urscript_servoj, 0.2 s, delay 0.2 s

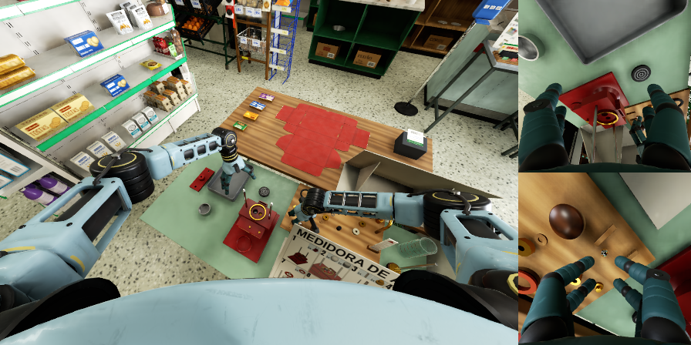R joints 49 44 -101 93 -133 52 142, 376 -189 49, 9 3 -100, -28 96 0, 27, tips 19 -21 131, 19 21 131, -19 21 131, -19 -21 131. L joints 66 14 -94 53 -88 73 -21, 500 77 158, -22 -14 -97, 53 -85 0, 112, tips 19 66 131, 19 -66 131, -19 -66 131, -19 66 131. Torso joints 873. Base. Camera 125 -2 800, 55 -1 -84, -2 -100 0
servoj([0.8584, 0.7593, -1.7685, 1.6314, -2.3213, 0.9145, 2.4739]) # right
rq_move(194) # right
set_thumb([0.019, -0.021, 0.131]) # right
set_index([0.019, 0.021, 0.131]) # right
set_middle([-0.019, 0.021, 0.131]) # right
set_ring([-0.019, -0.021, 0.131]) # right
servoj([1.1536, 0.2503, -1.6370, 0.9267, -1.5417, 1.2759, -0.3624]) # left
rq_move(0) # left
set_thumb([0.019, 0.066, 0.131]) # left
set_index([0.019, -0.066, 0.131]) # left
set_middle([-0.019, -0.066, 0.131]) # left
set_ring([-0.019, 0.066, 0.131]) # left
set_torso([0.873])
set_base([0.000, 0.000, 0.0000])

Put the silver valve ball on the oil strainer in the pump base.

servoj([0.8536, 0.7244, -1.8013, 1.5680, -2.3207, 0.8687, 2.4780]) # right
rq_move(195) # right
set_thumb([0.019, -0.022, 0.131]) # right
set_middle([-0.019, 0.020, 0.131]) # right
set_ring([-0.019, -0.020, 0.131]) # right
set_base([0.000, 0.000, 0.0001])
